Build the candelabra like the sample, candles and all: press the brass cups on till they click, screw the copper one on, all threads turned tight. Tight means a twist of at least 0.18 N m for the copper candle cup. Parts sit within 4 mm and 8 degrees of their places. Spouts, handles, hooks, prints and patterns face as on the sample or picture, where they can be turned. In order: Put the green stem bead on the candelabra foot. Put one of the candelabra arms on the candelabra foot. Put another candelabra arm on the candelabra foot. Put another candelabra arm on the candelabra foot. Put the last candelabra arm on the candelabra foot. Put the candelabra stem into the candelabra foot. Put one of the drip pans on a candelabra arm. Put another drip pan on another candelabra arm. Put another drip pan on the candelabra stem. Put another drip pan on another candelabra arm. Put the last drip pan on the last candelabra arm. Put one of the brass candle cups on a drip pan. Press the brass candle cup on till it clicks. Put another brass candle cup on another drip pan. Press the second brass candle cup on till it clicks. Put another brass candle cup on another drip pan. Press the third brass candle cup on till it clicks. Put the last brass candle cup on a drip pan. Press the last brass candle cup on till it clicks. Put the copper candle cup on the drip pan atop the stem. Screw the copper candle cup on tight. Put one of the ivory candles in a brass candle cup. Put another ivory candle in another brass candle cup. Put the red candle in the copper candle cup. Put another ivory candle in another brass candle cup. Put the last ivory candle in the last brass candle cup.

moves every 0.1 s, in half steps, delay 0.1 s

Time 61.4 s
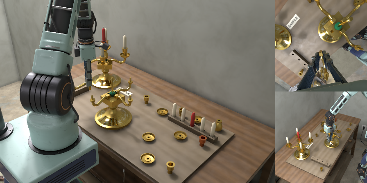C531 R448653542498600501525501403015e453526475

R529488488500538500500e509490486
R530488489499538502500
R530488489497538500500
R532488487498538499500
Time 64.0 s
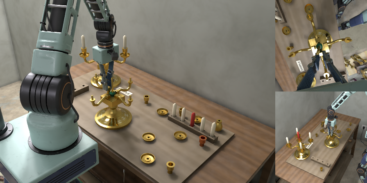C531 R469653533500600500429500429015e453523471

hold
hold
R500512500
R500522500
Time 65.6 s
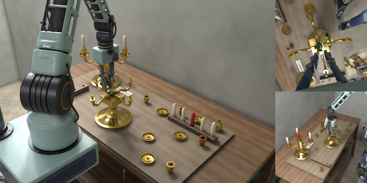C531 R469652533500600500430500428026e453523472

R503400500500476500500
R510410498500478500530
R532444493497480500500
R557478491497480500500
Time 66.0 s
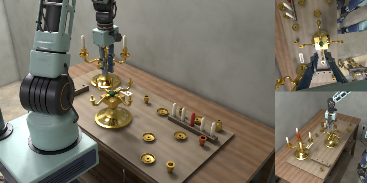C531 R471632532501600501443501418028e452516461

R583510486499478502500
R596528482500476500500
R603534480500474500500
R603536480500472500500
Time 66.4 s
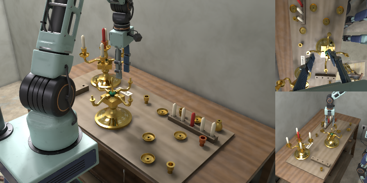C531 R489635529500600500458500409056e459517460

R603536480500472500500
R602534481500474500500
R601534480501474498500e564528504
R603536480501474498500
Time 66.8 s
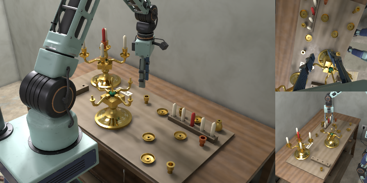C531 R511642524499600500477500403056e471522463

R603534480500474497500
R603534480500474497500
R602534481500472500500
R603534480500472500500
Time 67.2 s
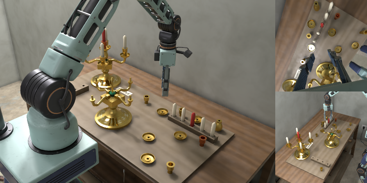C531 R533650519500600500497500400056e485530464

R602536481501474498500
R601534480501474498500
R603534480501474498500
R605534481501474498500
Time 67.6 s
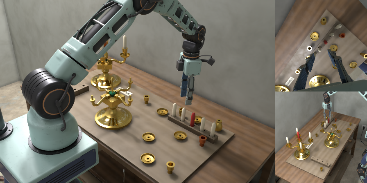C531 R555657515499600500518500402056e499542463

R602536481501474498500
R601536480501474498500
R602534481501474498500
R594534485501476498500
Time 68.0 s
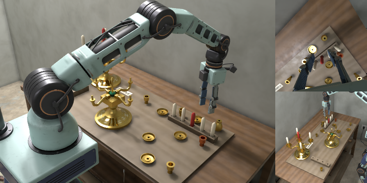C531 R578665510499600500537501407056e512559461

R567540489500480497500
R538544493500484497500
R517534499500490497500
R507520501
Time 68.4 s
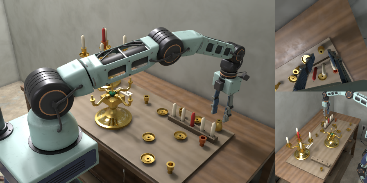C531 R590674507499600500550501413056e519579461

R503508503
hold
hold
hold
hold
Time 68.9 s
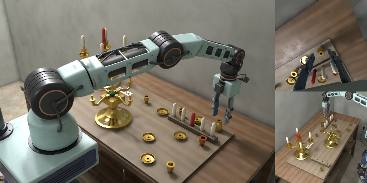C531 R590675507500600500550500413056e519582462

R497516500
R497534500
R497548500
R502550501
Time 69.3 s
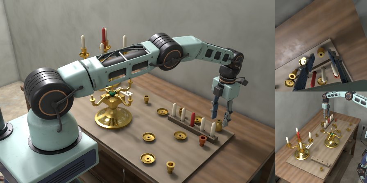C531 R590680507500600500550500413056e519584462

R500542500
R500528500
hold
hold
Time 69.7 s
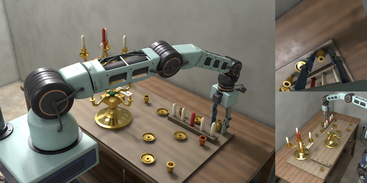C531 R590688507500600500550500413056e520590463

R500500500501498498469
hold
R500500500500500500500
hold
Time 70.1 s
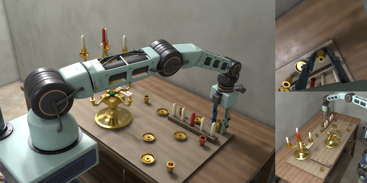C531 R590688507500600501551500414044e520589462

hold
hold
hold
hold
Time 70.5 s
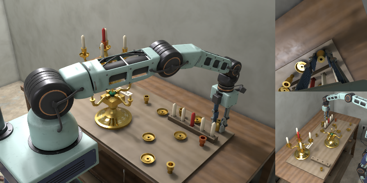C531 R590688507500600500550500414035e520590463

R500498500
R500486500
R500470500
R497442500500498500500
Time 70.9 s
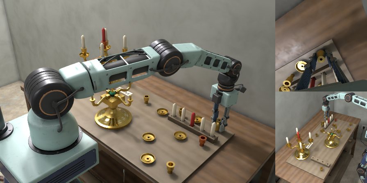C531 R590686507500600500550500414035e520589463

R489420501502496501500
R478402505500494500500
R464398506499494502500
R448406509499494502500
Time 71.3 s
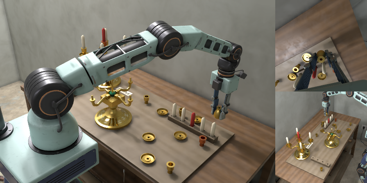C531 R587669508500600501553500415035e518574461

R434416510499494502500e465402483
R419428513499494502500
R410440513
R401454516500496503500
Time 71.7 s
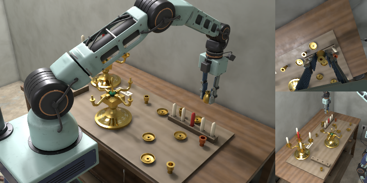C531 R572652511500600500557500418035e510552458

R398464516499494502500
R395470516499494502500
R395474516499494502500
R395474516500494503500
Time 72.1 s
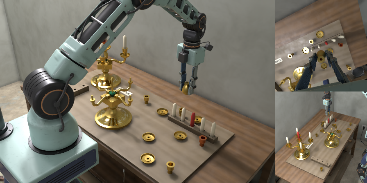C531 R549644514500600500560500420035e498536457

R395474516502494501500
R395474516500494500500
R395474519499494502500
R396474517499494502500
